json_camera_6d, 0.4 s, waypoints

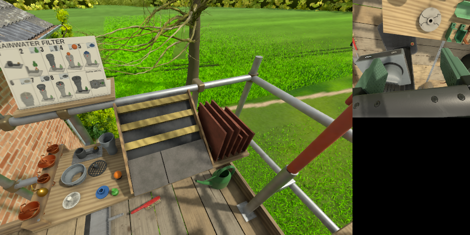R 526 301 149, 8 76 65, 64 46 -62, 91. Base. Head 52 42. Camera 736, 0 -75 -67
{"arm": {"position": [0.526, 0.301, 0.149], "rotation": [0.768, -0.460, 0.446, 0.636, 0.461, -0.619], "gripper": 0.091}, "base": [0.000, 0.000, 0.000], "head": [0.899, 0.728]}

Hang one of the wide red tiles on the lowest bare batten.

{"arm": {"position": [0.592, 0.298, 0.222], "rotation": [0.681, -0.621, 0.389, 0.666, 0.304, -0.681], "gripper": 0.033}, "base": [0.000, 0.000, 0.000], "head": [0.899, 0.728]}
